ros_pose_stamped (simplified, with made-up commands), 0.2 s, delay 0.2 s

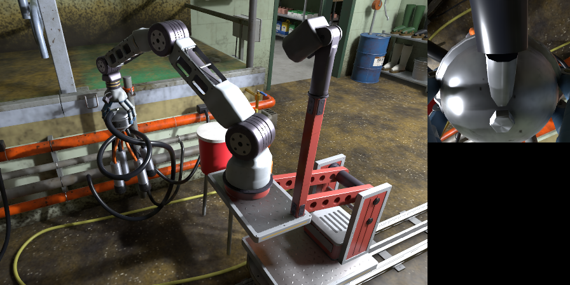R 637 -588 856, -3 3 -100, 80 -59 -4, 102, tips 20 -59 147, 18 59 147, -18 57 147, -18 -55 147. Base. Camera 793 745 1462, -37 -79 -50, -91 42 0
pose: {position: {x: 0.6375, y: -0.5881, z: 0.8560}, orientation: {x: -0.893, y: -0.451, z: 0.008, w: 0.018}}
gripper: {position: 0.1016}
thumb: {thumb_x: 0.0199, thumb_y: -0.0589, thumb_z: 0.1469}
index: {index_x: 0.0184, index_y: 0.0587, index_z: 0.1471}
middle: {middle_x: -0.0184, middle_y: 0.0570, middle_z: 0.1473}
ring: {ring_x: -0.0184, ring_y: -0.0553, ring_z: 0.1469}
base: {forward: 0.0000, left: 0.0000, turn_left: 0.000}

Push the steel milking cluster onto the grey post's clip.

pose: {position: {x: 0.5832, y: -0.6564, z: 0.9066}, orientation: {x: -0.763, y: -0.646, z: 0.000, w: 0.002}}
gripper: {position: 0.0868}
thumb: {thumb_x: 0.0184, thumb_y: -0.0213, thumb_z: 0.1454}
index: {index_x: 0.0184, index_y: 0.0052, index_z: 0.1430}
middle: {middle_x: -0.0184, middle_y: 0.0047, middle_z: 0.1422}
ring: {ring_x: -0.0184, ring_y: 0.0010, ring_z: 0.1349}
